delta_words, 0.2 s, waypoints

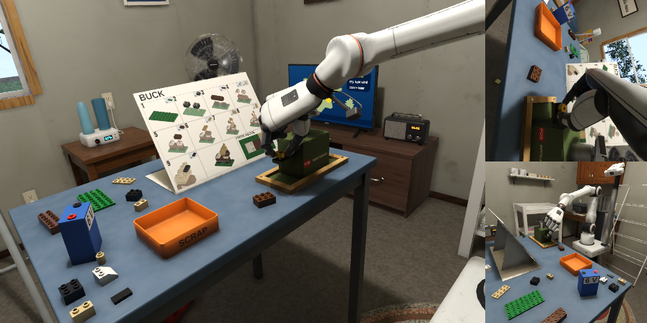R 75 300 795, -4 86 50, -100 0 -7, 10, tips 22 45 176, 22 88 178, 9 64 89, -15 61 80, -31 60 72. Base. Camera 398, -3 37 93, 100 9 0

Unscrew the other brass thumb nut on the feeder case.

R up 1 cw 3 open 1t500499500i500501500m500500500r500501500l501500500 B500500500
